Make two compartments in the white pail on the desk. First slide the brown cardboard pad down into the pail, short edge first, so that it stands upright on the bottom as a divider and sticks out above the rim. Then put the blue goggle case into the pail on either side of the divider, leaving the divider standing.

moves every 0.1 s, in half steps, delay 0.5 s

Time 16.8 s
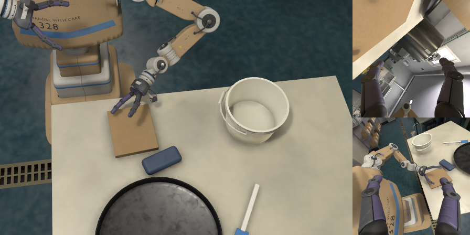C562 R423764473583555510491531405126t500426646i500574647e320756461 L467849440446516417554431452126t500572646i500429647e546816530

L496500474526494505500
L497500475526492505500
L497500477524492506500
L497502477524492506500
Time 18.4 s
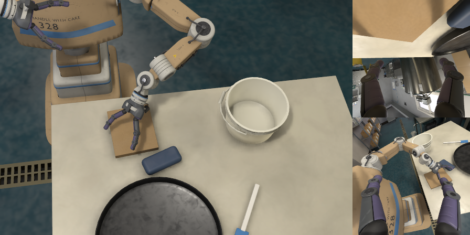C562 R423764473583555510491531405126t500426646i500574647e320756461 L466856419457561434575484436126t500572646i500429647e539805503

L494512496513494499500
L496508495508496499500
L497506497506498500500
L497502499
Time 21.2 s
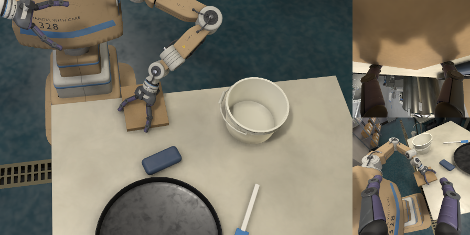C562 R423764473583555510491531405126t500426646i500574647e320756461 L477874450457575449576499435126t500572646i500428646e547806519

L491442495i500506500
L493432505498508505500i500512500
L497442520496518510500i500512500
L503462544493526514500i500511500
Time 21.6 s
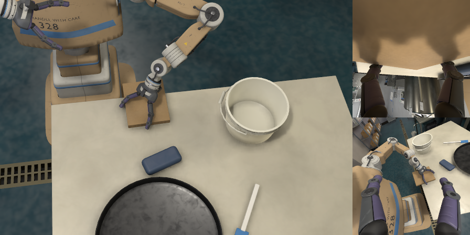C562 R423764473583555510491531405126t500426646i500574647e320756461 L477874452456575450575500434126t500572646i500428646e548805522

L506478564488530518500i500511500
L509492581479530517500i500512500
L513500585474528515500i500512500
L515506585470524510500i500512500
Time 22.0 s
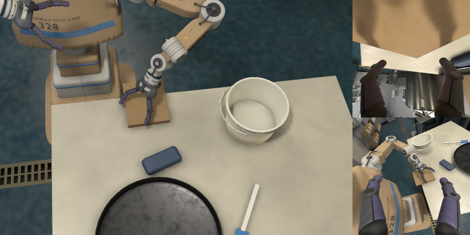C562 R423764473583555510491531405126t500426646i500574647e320756461 L476864453453573451573501431118t500572646i500437647e549801523

L517510579466518507500i500512500
L519514574463514504500i500512500
L520516572461512500500t500486502i500510499
L519516563462510496500t500468502i500529492
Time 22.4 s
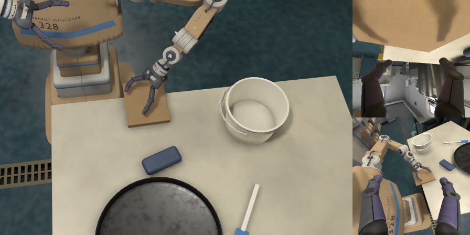C562 R423764473583555510491531405126t500426646i500574647e320756461 L478861466436562455557499418104t500572646i500451647e552797538

Re500500500 L517516558461508494500t500487499i500502500e496498521
L516516550462504492500t500491498
L514514546461504490500t500495498
L512514540462502487500t500489499
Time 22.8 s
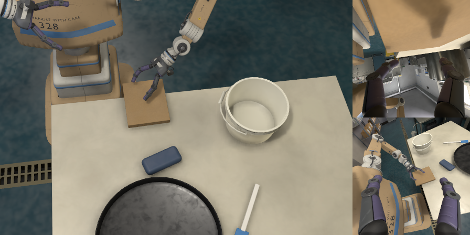C562 R423764473583555510491531405126t500426646i500574647e320757461 L481863482428548450547481414089t500571646i500465647e552790553

L510514537462502487500t500489499
L511514532464502486500t500489500
L509514529464500484500t500487498i500520494
L508512525464500484500t500497500i500499500
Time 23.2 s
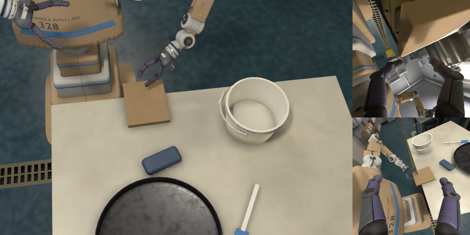C562 R423764473583555510491531405126t500426646i500574647e320756461 L485866493428538442541455420061t500549647i500472646e551789557

L506512521464498484500t500500501i500495501
L505512517464498484500t500502501e493554488
L504512516463498483500
L505510513465498482500
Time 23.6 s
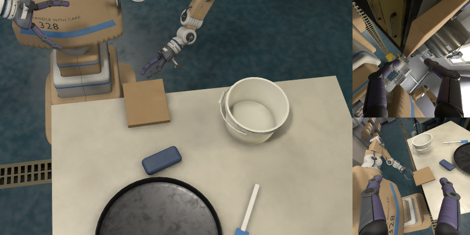C562 R423764473583555510491531405126t500426646i500574647e320756461 L488869500430529435534433434048t500535646i500470646e551793555

L503510507465496482500
L501510504467496481500e483550511
L498510501465496482500e480548519
L497510497466496479500e479546523
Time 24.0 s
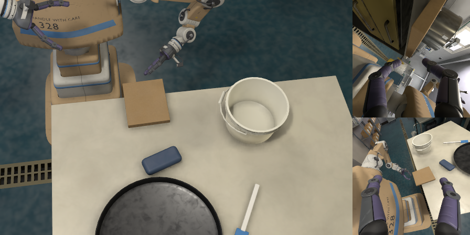C562 R423764473583555510491531405126t500426646i500574647e320756461 L490872504433519428525415454046t500532646i500469646e551803551

L494510491467496481500e479542517
L490506476474496484500e484530509
L484504461483498490500e491518499
L480500445
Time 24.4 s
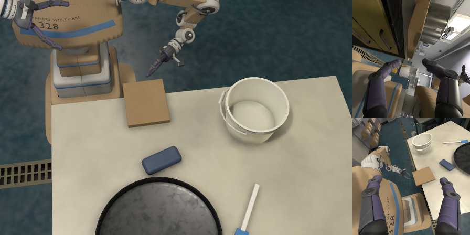C562 R423764473583555510491531405126t500426646i500574647e320756461 L491874505436510424513404477047t500532646i500469647e548814552

L479498442
L482496449499500498500
L485498463
L490498474
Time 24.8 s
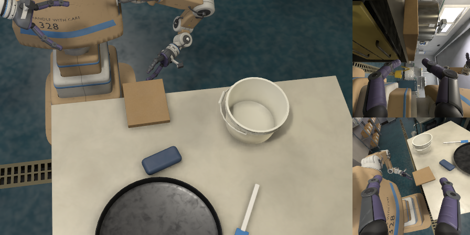C562 R423764473583555510491531405126t500426646i500574647e320757461 L490876501438501421501400498047t500532646i500469647e544822555

L490496480
L493496488
hold
hold
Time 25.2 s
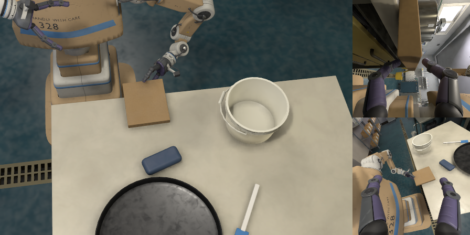C562 R423764473583555510491531405126t500426646i500574647e320756461 L486877490438500421500400500047t500532646i500469647e543823552

hold
Lt500495500i500505500
hold
Lt500495500i500505500
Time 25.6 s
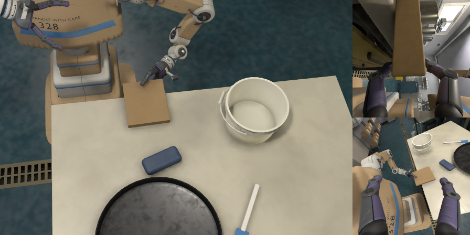C562 R423764473583555510491531405126t500426646i500574647e320756461 L485877486438500421500400500047t500532646i500469647e543824550

Lt500495500i500505500
Lt500495500i500505500
Lt500495500i500505500
Lt500495500i500505500
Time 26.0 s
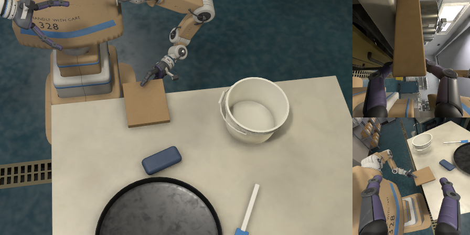C562 R423764473583555510491531405126t500426646i500574647e320756461 L485877486438500421500400500042t500530646i500471647e544824550

Lt500495500i500505500
Lt500495500i500505500
Lt500501500i500505500
Lt500496499i500507498
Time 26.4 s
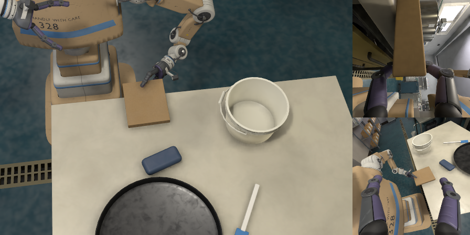C562 R423764473583555510491531405126t500426646i500574647e320756461 L485877486438500421500400500030t500523646i500477646e544824550

Lt500485494i500521491
Lt500475488i500532482
Lt500474486i500536479
Lt500474487
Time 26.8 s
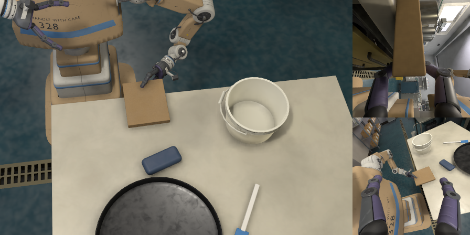C562 R423764473583555510491531405126t500426646i500574647e320756461 L485877486438500421500400500021t500519646i500481647e544824550

hold
hold
L498470501
L500438500501500502500
